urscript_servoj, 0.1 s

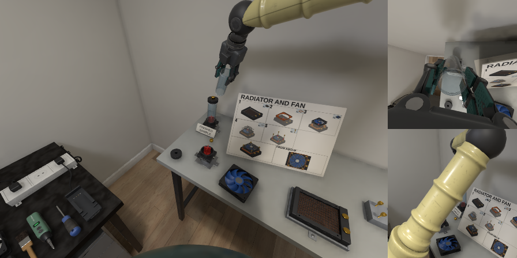R joints 147 26 42 100 -59 -53 -82, 800 -101 341, 42 7 -90, -63 -69 -35, 48. Torso joints 579. Base. Camera 135 4 587, 77 4 -64, 5 -100 0
servoj([2.5733, 0.4486, 0.7243, 1.7515, -1.0304, -0.9224, -1.4373])
rq_move(146)
set_torso([0.579])
set_base([0.000, 0.000, 0.0000])

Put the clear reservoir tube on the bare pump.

servoj([2.5834, 0.4893, 0.7791, 1.8753, -1.0760, -0.9405, -1.7217])
rq_move(168)
set_base([0.000, 0.000, -0.0001])
